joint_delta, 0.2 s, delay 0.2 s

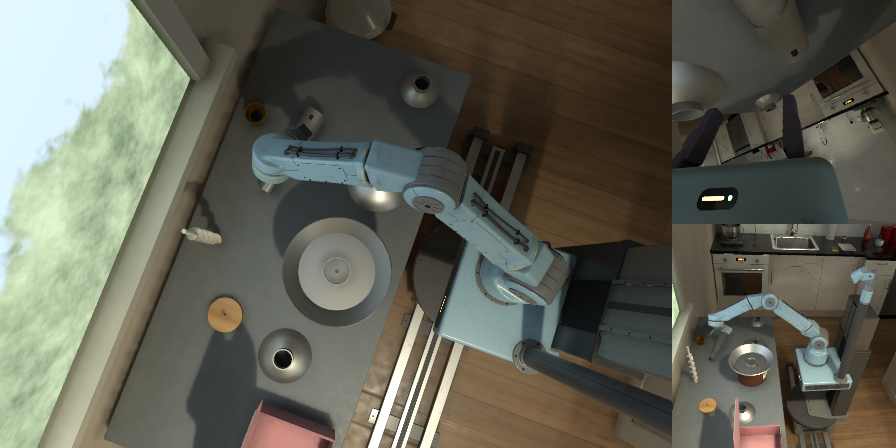R joints 14 48 21 71 -82 93 116, 673 -141 905, -7 -59 -80, 85 -46 27, 72. Torso joints 411. Base. Camera 492 143 1950, 3 -10 -99, -94 -33 0

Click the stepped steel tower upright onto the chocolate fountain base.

R439604477343459515349500 B500500500
